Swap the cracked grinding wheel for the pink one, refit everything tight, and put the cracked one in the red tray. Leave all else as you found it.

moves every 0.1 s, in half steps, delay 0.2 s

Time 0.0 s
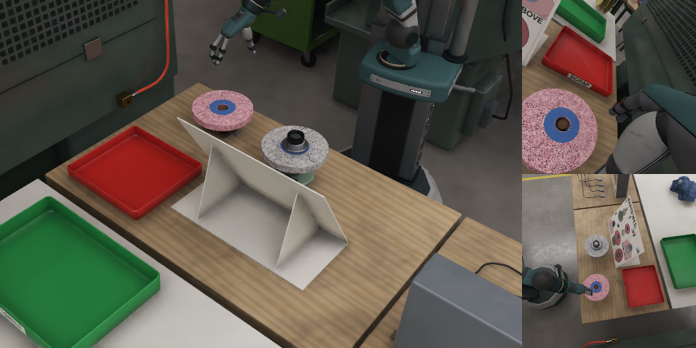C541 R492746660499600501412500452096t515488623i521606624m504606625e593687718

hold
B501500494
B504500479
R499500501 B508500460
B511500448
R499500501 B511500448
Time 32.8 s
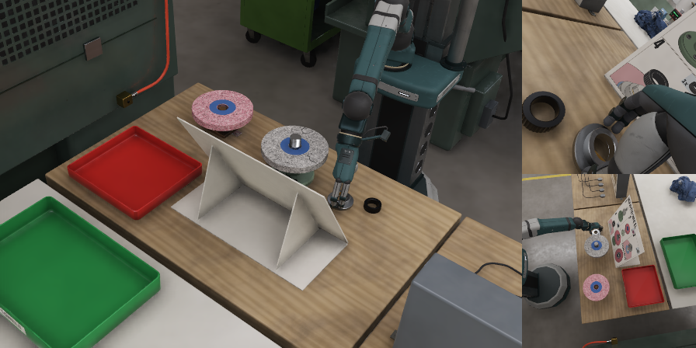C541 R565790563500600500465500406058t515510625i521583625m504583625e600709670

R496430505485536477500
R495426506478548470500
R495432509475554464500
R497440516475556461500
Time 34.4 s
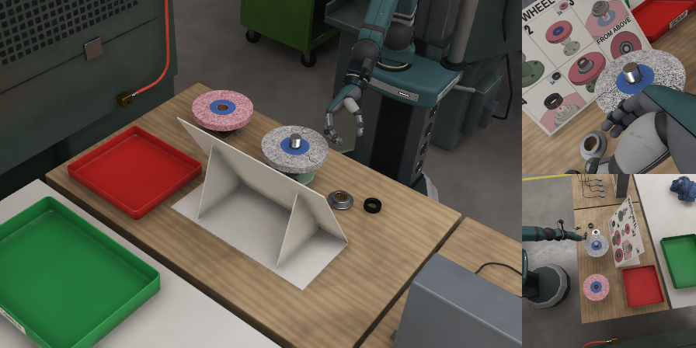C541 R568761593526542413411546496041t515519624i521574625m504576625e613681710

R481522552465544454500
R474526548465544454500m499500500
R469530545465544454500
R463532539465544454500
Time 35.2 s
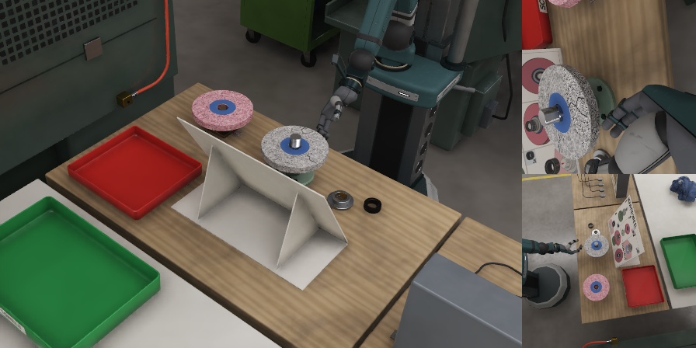C541 R557769611480494402458591503042t515518624i521576625m504575625e611681712

R479514516482518481500
R488506508490510490500
hold
hold
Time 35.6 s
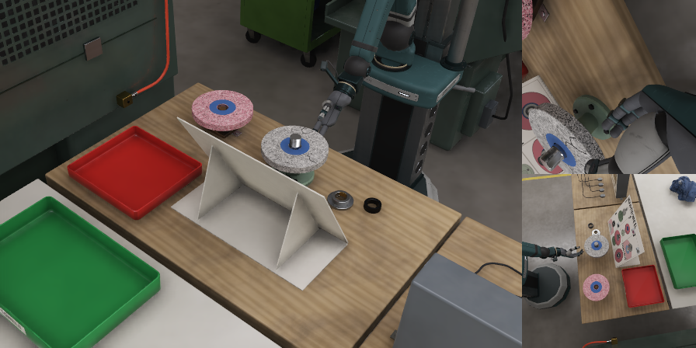C541 R550773616459484410479597492042t515518624i521576625m504575625e608683708

hold
R488500483
R476500466
R468502451
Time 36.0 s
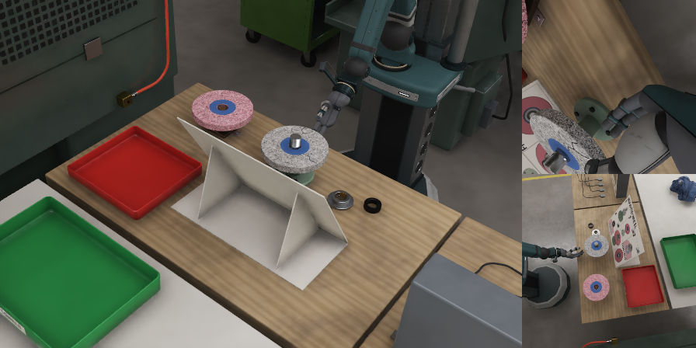C541 R549773615457483411481598491042t515518624i521576625m504575625e607683707

R466500447
R468500451
R475500461
R485500480
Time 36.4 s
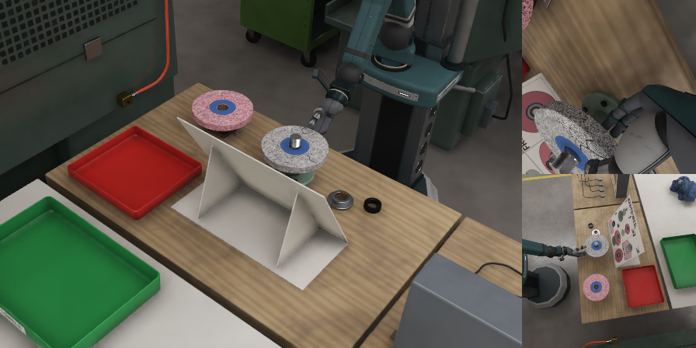C541 R542774605457483411480598491042t515518624i521576625m504575625e603687700

hold
R500498500
Rt500505500i500496500m500495500
hold
Ri500496500m500495500
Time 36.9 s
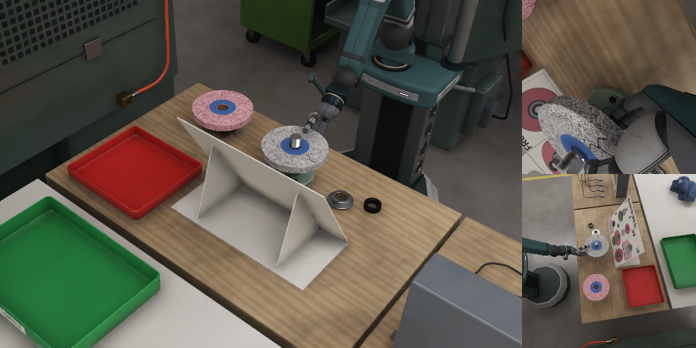C541 R540774602457483411480598491042t515518624i521576625m504575625e602688698

Rt500504500i500496500m500495500
Ri500496500m500495500
Rt500503500i500496500m500495500
Rt500504500i500496500m500495500
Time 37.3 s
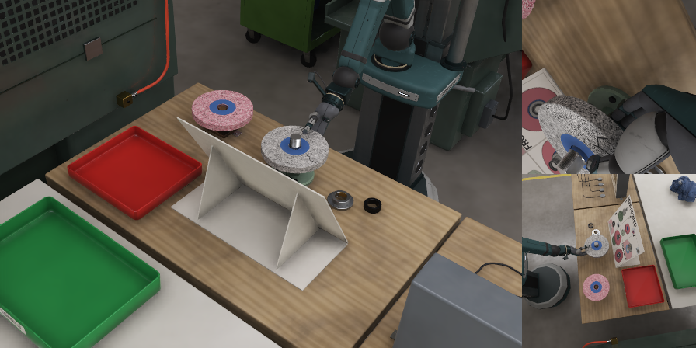C541 R540774602457483411480598491030t515524624i521570625m504568625e602688698

Rt500504500i500496500m500495500
Rt500504500i500496500m500495500
Rt500504500i500496500m500495500
Rt500504500i500496500m501500500
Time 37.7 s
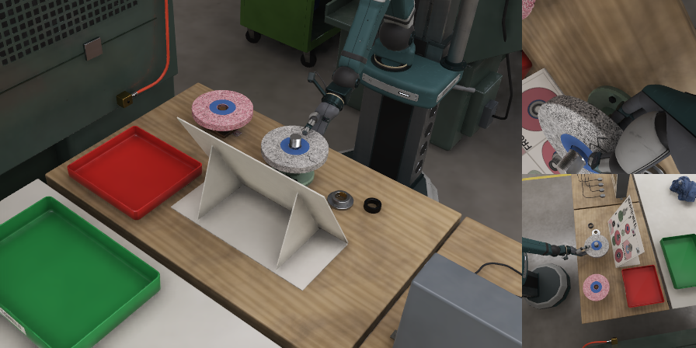C541 R540774602457483411480598491021t515528624i521566625m504563625e602688698

Rt500505499i500498499m500498499
Rt501515495i500492497m500494497
Rt502525491i500485495m500490496
Rt502526490i499483494m501490496
Rt502527490i499483494m501489496
hold
Rt502527489
